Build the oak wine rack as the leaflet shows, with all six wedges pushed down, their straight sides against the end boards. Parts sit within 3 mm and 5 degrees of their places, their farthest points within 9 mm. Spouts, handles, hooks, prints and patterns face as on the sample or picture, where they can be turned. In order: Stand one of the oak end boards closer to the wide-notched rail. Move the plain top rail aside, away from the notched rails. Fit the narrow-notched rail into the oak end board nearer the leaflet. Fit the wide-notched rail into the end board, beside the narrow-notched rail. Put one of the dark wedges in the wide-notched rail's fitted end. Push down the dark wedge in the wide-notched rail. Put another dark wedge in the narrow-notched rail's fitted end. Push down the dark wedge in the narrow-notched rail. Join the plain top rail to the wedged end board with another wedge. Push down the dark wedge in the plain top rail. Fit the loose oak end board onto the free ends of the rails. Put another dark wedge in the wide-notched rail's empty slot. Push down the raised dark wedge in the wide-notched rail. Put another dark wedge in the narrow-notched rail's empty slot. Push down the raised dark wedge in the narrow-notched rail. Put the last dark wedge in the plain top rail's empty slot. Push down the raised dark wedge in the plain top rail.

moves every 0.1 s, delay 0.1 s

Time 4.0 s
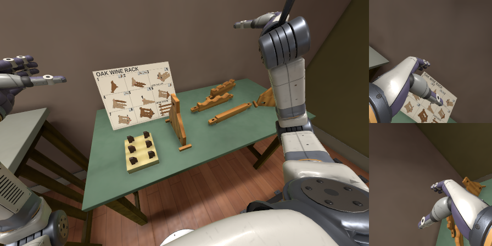C544 R555510378463504593592487537096t515488623i521606624m504606625r487607622l472604602e596581324 L411530329543508590587522456096t515512623i521394624m504394625r487393622l472396602e404613256 E477544

hold
R500498500 L500498500
R500492500e500492500 L500492500e500492500
R500484500e500484499 L500484500e500484499
R500477499e500477500 L500477500e500477500
R500472499e498473503 L500472499e498473504
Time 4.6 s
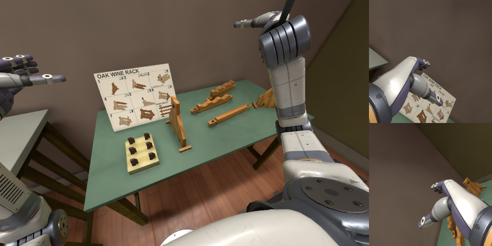C544 R555510378463503593592487537096t515488623i521606624m504606625r487607622l472604602e596580324 L411530329543508590587522456096t515512623i521394624m504394625r487393622l472396602e404613257 E477544

R500474500e498475503 L500474500e499474504
R500476501e499476502 L500476501e499476502
R500479501e500479500 L500479501e500479500
R500479500e500479500 L500479500e500479499
R500479500e500479499 L500479499e501480499
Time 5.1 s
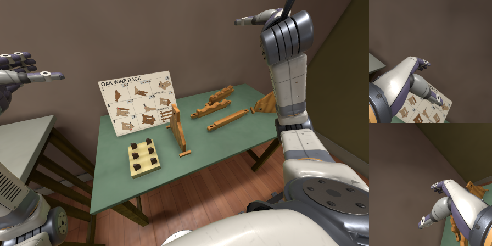C544 R555508378463504593592487537096t515488623i521606624m504606625r487607622l472604602e595579325 L411528329543508590587522456096t515512623i521394624m504394625r487393622l472396602e403611258 E477544

R500478500e500478499 L500479499e500479499
R500479500e501479499 L500479500e500479499
R500483500e502482497 L500483500e502483496
R500491500e503489496 L500491500e503490495
hold
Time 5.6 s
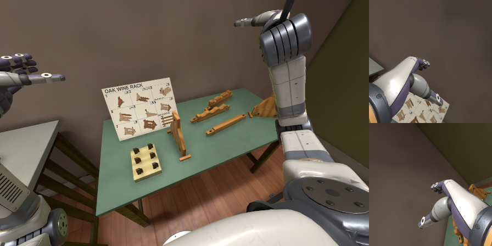C544 R555510378463503593592487537096t515488623i521606624m504606625r487607622l472604602e596581324 L411530329543508590587522456096t515512623i521394624m504394625r487393622l472396602e404613257 E477544

hold
hold
R500499500
hold
B500499501
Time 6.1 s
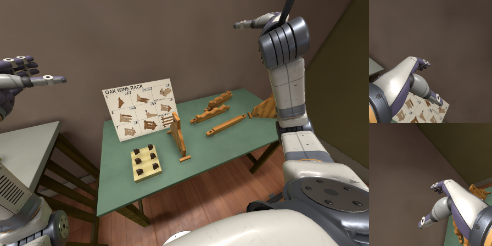C544 R555510378463504593592487537096t515488623i521606624m504606625r487607622l472604602e596581324 L411530329543508590587522456096t515512623i521394624m504394625r487393622l472396602e404613256 E477544

B500494504
B500487510
B500477517
B500468524
B499461530
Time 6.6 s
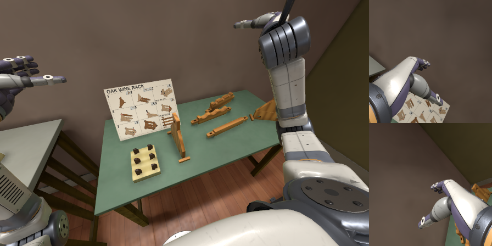C544 R555510378463504593592487537096t515488623i521606624m504606625r487607622l472604602e597581324 L411530329543508590587522456096t515512623i521394624m504394625r487393622l472396602e404613257 E477544

B497454535
B496447539
B495442543
B492438547
B489435549
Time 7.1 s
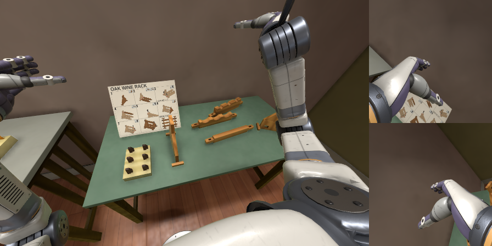C544 R555510378463504593592487537096t515488623i521606624m504606625r487607622l472604602e596581324 L411530329543508590587522456096t515512623i521394624m504394625r487393622l472396602e404613256 E477544

B486433550
B484433551
B481433552
B479436550
B478439548
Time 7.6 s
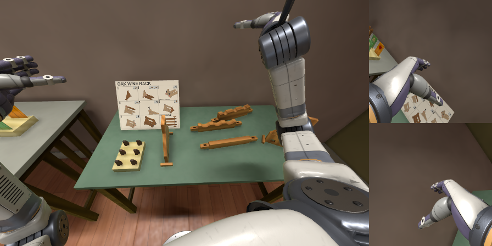C544 R555510378463504593592487537096t515488623i521606624m504606625r487607622l472604602e596581324 L411530329543508590587522456096t515512623i521394624m504394625r487393622l472396602e404613256 E477544

B477444545
B477450541
B478455537
B480463532
B482470527
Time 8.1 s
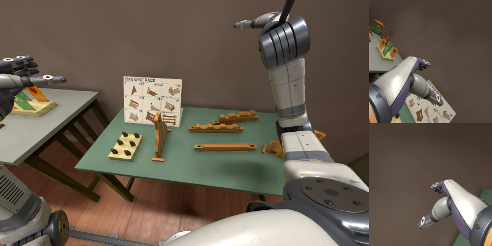C544 R555510378463503593592488537096t515488623i521606624m504606625r487607622l472604602e595581324 L411530329543508590587522456096t515512623i521394624m504394625r487393622l472396602e403613256 E477544

B486477521
B491485514
B495493507
hold
hold
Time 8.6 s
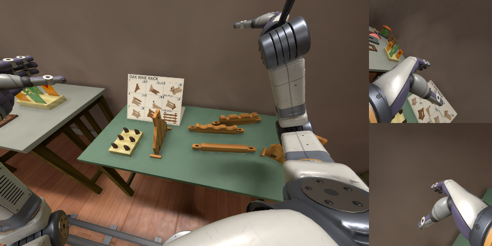C544 R555510378463503593592488537096t515488623i521606624m504606625r487607622l472604602e596581324 L411530329543508590587522456096t515512623i521394624m504394625r487393622l472396602e404613256 E477544

hold
hold
hold
hold
hold
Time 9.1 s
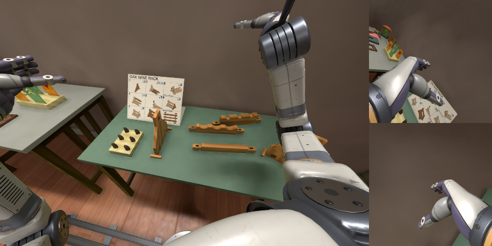C544 R555510378463503593592487537096t515488623i521606624m504606625r487607622l472604602e596581324 L411530329543508590587522456096t515512623i521394624m504394625r487393622l472396602e404613256 E477544

hold
hold
Li501500500r500508501l500501501
Li502500500m501500500r500538496l502520507
Lm502500500r502563471l505552498
Li502500500r502554450l507563471
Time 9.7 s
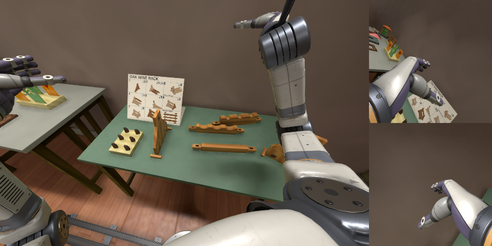C544 R555510378463504593592487537096t515488623i521606624m504606625r487607622l472604602e596581324 L411530329543508590587522456096t515512623i522395624m504394625r487418621l473408607e404613256 E477544

Lr502527451l505542452
Lr501505472
Ll500500482
Ll500499496
R500504499499499500500t500511501i500489501m500488500r500488500l500491504 L502503502499502500500t500495501i500505501m500505500r500500499l501499498
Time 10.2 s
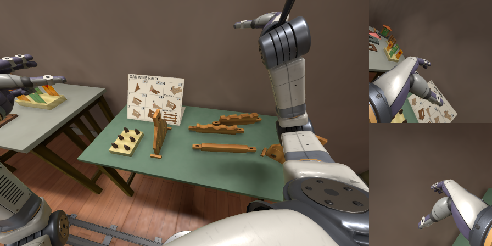C544 R555510378463504593592487537096t515488623i521606624m504606625r487607622l472604602e596581324 L411530329543508590587522456096t515512623i524395624m506394625r490460567l478462561e404613256 E477544

R501511498498497499500 L505508506498505500500
R502522496496494499500t500513501i500487500m500488500r500489500 L510515512495509501500m500505500
R503533494493491498500t500512500i500489500m500488500r500489500l501493503 L517522518493514502500t500494501i500503500m500501500r500500499l500500499
R504543492491488497500t500512500i500488500m500488500r500488500l501486503 L523528524491519503500t500499500i500501500m500501500
R505551491490485496500t500512500i500489500m500488500r500488500e516539459 L527533530489523504500
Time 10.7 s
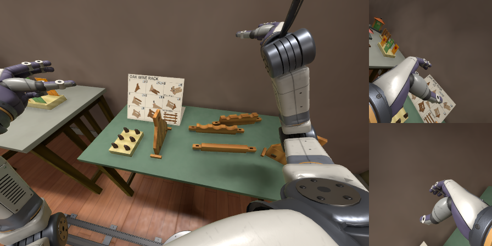C544 R555520376454511588588488547068t515505625i521588625m504589625r488590622l472593607e601590315 L417537334556516581579520442090t515505624i524401625m506399625r490460566l479461560e403614254 E477544

R505557490489484495500i500496500m500499500r500494500l500493501 L530537533488525506500i500499500
R505558490488484494500t500502500i500497500m500496500r500496500l500498500 L531537534488526507500t500501500
R505558489489483493500t500506500i500496500 L531538535489526508500
R505559489489483492500t501517498i500489499m500492499 L531539535490526509500
R506560489490483491500t500504500i500497500m500499500 L532540535491526511500
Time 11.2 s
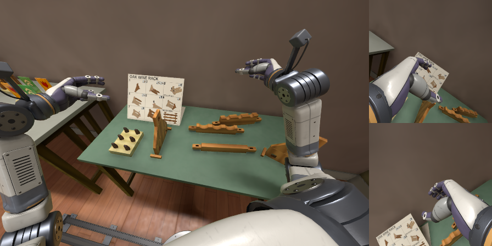C544 R557549370434531568569492572048t515516625i521578625m504580625r488580622l473582609e603612291 L433557350582536545544511411092t515507624i524400625m506399625r490460566l479461559e401609259 E477544

R505558490490484491500t500495500i500503500e500522451 L532540534492525511500
R505559490491483491500e502516453 L532542533493524511500
R504559490492483490500e502511456 L532544531494523511500e512479528
R504560491492484490500 L529543528496521511500e505475524
R503559491493484489500 L523538524497517510500e503474521
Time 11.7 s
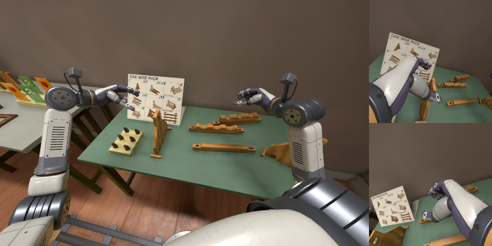C544 R559580364425552541545495589049t515515624i521579625m504579625r488580622l473582609e603620268 L449579365583555502501503400092t515507624i524400625m506399625r490460566l479461559e405599272 E477544

R502559491494484489500 L515530518498512507500e505481517
R502559490495485489500 L511521512499508505500
R502559491496486490500 L507513507500505503500
R502558491496486490500
R502555491496487490500
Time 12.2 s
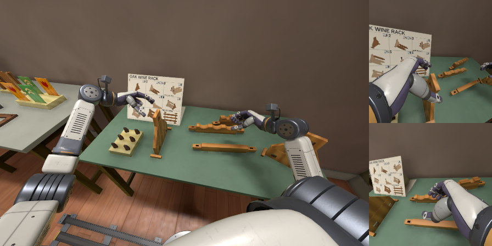C544 R560611358428568515519498598050t515514624i521579625m504579625r488580622l473582609e604620255 L455591371577563487483500401092t515507624i524400625m506399625r490460566l479461559e408593278 E477544

R502548493498489491500
R501538495499491493500
R501527496499494495500
R500516498499497497500
R500507499
